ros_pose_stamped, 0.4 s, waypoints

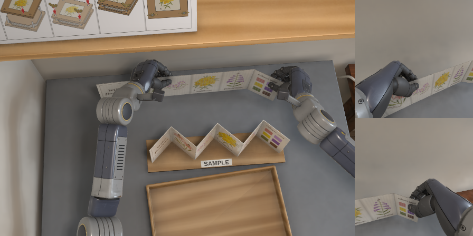R 637 -241 130, 48 37 -80, 77 -62 17, 7, tips 15 33 125, 21 56 126, 4 53 125, -12 50 122, -28 53 109. L 697 52 137, 7 -58 -81, -97 16 -20, 0, tips 16 -42 123, 21 -52 126, 5 -51 124, -12 -48 121, -28 -50 110. Base. Camera 180 133 1229, 34 -7 -94, -20 -98 0
right_pose: {position: {x: 0.6366, y: -0.2411, z: 0.1301}, orientation: {x: -0.843, y: -0.433, z: -0.314, w: 0.061}}
right_gripper: {position: 0.0067}
right_thumb: {thumb_x: 0.0147, thumb_y: 0.0328, thumb_z: 0.1245}
right_index: {index_x: 0.0209, index_y: 0.0565, index_z: 0.1255}
right_middle: {middle_x: 0.0039, middle_y: 0.0525, middle_z: 0.1254}
right_ring: {ring_x: -0.0124, ring_y: 0.0505, ring_z: 0.1216}
right_little: {little_x: -0.0277, little_y: 0.0528, little_z: 0.1093}
left_pose: {position: {x: 0.6975, y: 0.0518, z: 0.1367}, orientation: {x: 0.595, y: -0.743, z: 0.260, w: 0.159}}
left_gripper: {position: 0.0000}
left_thumb: {thumb_x: 0.0158, thumb_y: -0.0416, thumb_z: 0.1233}
left_index: {index_x: 0.0213, index_y: -0.0523, index_z: 0.1258}
left_middle: {middle_x: 0.0046, middle_y: -0.0513, middle_z: 0.1244}
left_ring: {ring_x: -0.0119, ring_y: -0.0482, ring_z: 0.1211}
left_little: {little_x: -0.0278, little_y: -0.0497, little_z: 0.1096}
base: {forward: 0.0000, left: 0.0000, turn_left: 0.000}

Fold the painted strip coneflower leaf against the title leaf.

right_gripper: {position: 0.0000}
right_thumb: {thumb_x: 0.0179, thumb_y: 0.0596, thumb_z: 0.1143}
right_index: {index_x: 0.0199, index_y: 0.0415, index_z: 0.1197}
right_middle: {middle_x: 0.0049, middle_y: 0.0450, middle_z: 0.1223}
right_ring: {ring_x: -0.0123, ring_y: 0.0504, ring_z: 0.1216}
right_little: {little_x: -0.0276, little_y: 0.0521, little_z: 0.1093}
left_pose: {position: {x: 0.6974, y: 0.0518, z: 0.1368}, orientation: {x: 0.595, y: -0.743, z: 0.261, w: 0.160}}
left_gripper: {position: 0.0002}
left_thumb: {thumb_x: 0.0178, thumb_y: -0.0748, thumb_z: 0.1052}
left_index: {index_x: 0.0182, index_y: -0.0256, index_z: 0.1109}
left_middle: {middle_x: 0.0047, middle_y: -0.0481, middle_z: 0.1230}
left_ring: {ring_x: -0.0111, ring_y: -0.0432, ring_z: 0.1186}
left_little: {little_x: -0.0277, little_y: -0.0496, little_z: 0.1096}
